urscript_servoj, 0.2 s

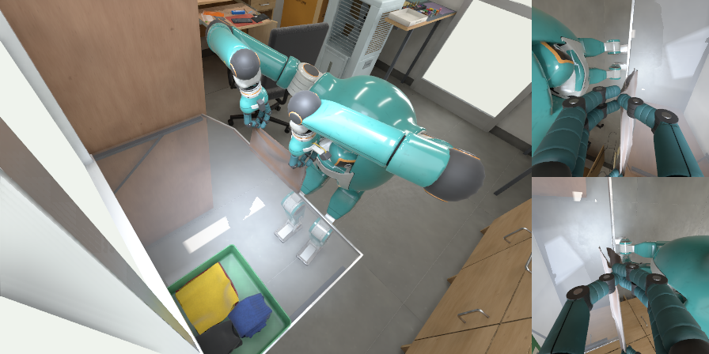R joints 124 84 -68 122 135 -104 -103, 324 -210 1028, -32 2 -95, -95 7 32, 0, tips 0 -4 145, 12 -3 144, -12 5 147. L joints 146 46 -88 103 -41 88 79, 336 -5 1028, -31 3 -95, 95 -7 -31, 0, tips 0 5 142, 12 -8 145, -12 -7 145. Torso joints 381. Base. Camera 814 228 1574, -50 -38 -78, -71 69 12
servoj([2.1709, 1.4694, -1.1787, 2.1336, 2.3501, -1.8142, -1.7894]) # right
rq_move(255) # right
set_thumb([0.000, -0.004, 0.145]) # right
set_index([0.012, -0.003, 0.144]) # right
set_middle([-0.012, 0.005, 0.147]) # right
servoj([2.5500, 0.8030, -1.5408, 1.7892, -0.7077, 1.5325, 1.3726]) # left
rq_move(255) # left
set_thumb([0.000, 0.005, 0.142]) # left
set_index([0.012, -0.008, 0.145]) # left
set_middle([-0.012, -0.007, 0.145]) # left
set_torso([0.381])
set_base([0.000, 0.000, 0.0000])

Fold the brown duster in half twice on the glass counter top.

servoj([2.1709, 1.4705, -1.1789, 2.1342, 2.3505, -1.8170, -1.7898]) # right
set_thumb([0.000, 0.016, 0.132]) # right
set_index([0.012, -0.014, 0.137]) # right
set_middle([-0.012, -0.015, 0.137]) # right
servoj([2.5497, 0.8047, -1.5414, 1.7912, -0.7071, 1.5348, 1.3730]) # left
set_thumb([0.000, -0.009, 0.134]) # left
set_index([0.012, 0.007, 0.138]) # left
set_middle([-0.012, 0.006, 0.139]) # left
set_base([0.000, 0.000, 0.0001])
